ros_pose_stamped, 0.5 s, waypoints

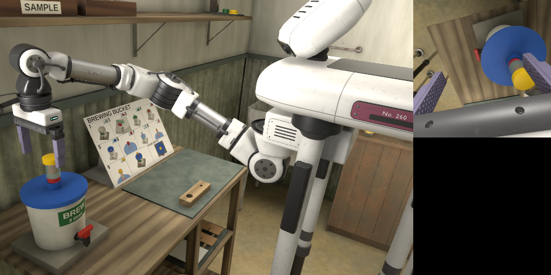R 667 410 350, 0 0 -100, 100 4 0, 110. Base. Camera -4 817 722, 45 -80 -39, -85 -51 8
pose: {position: {x: 0.6667, y: 0.4095, z: 0.3499}, orientation: {x: -0.693, y: -0.721, z: 0.001, w: 0.000}}
gripper: {position: 0.1100}
base: {forward: 0.0000, left: 0.0000, turn_left: 0.000}

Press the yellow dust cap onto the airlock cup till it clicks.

finished: true
